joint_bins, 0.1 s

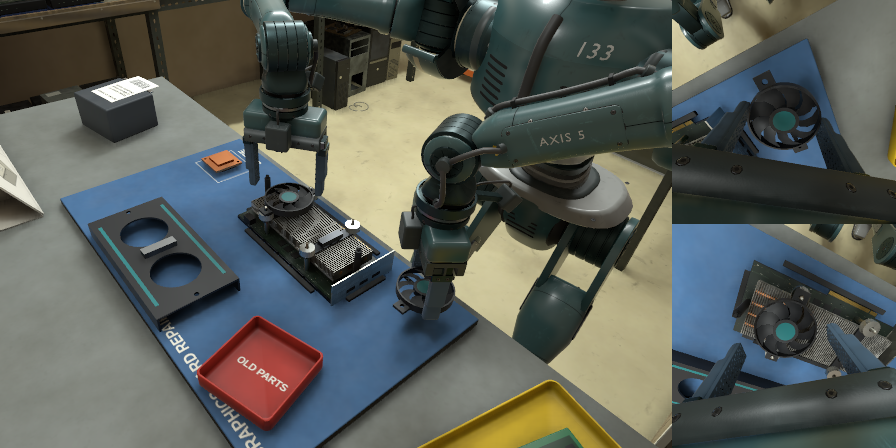R joints 100 54 -95 113 -83 90 -153, 418 -217 103, 0 1 -100, -54 84 1, 94. L joints 121 16 -125 106 115 -60 32, 404 50 68, 0 0 -100, 67 74 0, 76. Torso joints 300. Base. Camera 833 283 544, -57 -53 -63, -71 70 5

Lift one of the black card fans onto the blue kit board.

128 127 128 128 127 129 128 217 127 129 126 129 126 130 128 153 128 128 128 128
